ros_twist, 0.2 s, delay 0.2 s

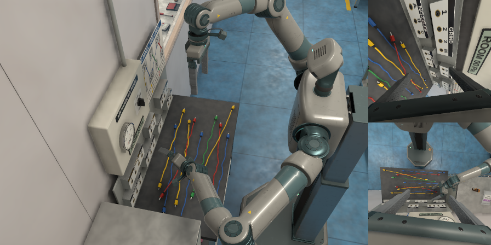R 521 109 668, -4 10 -99, 9 99 9, 128. L 644 198 233, 61 -54 -58, 64 -9 76, 128. Base. Camera 325 1038 1515, 18 -63 -75, -97 -23 -4

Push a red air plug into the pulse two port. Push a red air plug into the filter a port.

right_twist: {linear: {x: 0.046, y: 0.057, z: -0.074}, angular: {x: 0.64, y: 0.53, z: -0.87}}
right_gripper: {position: 0.128}
left_twist: {linear: {x: 0.000, y: 0.000, z: 0.000}, angular: {x: 0.00, y: 0.00, z: 0.00}}
left_gripper: {position: 0.128}
cmd_vel: {linear: {x: 0.000, y: 0.000}, angular: {z: 0.00}}
